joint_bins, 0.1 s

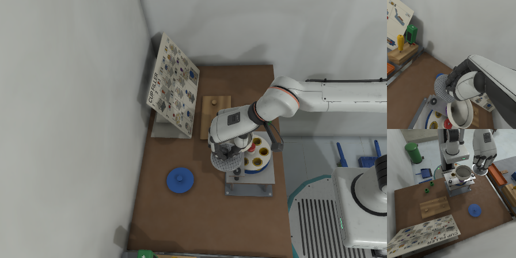R joints 4 -6 101 -11 56 -19, 606 -3 329, 1 2 -100, 100 -1 1, 1, tips 21 57 176, 34 81 178, 9 76 177, -14 61 79, -31 59 72. Torso joints 376. Base. Camera 596 445 1173, 13 -53 -84, -99 -8 -10

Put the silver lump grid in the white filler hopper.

140 125 131 138 129 110 0 128 128 128 128 128 128 128 128 128 128 128 128 128 128 128 128 128 128 128
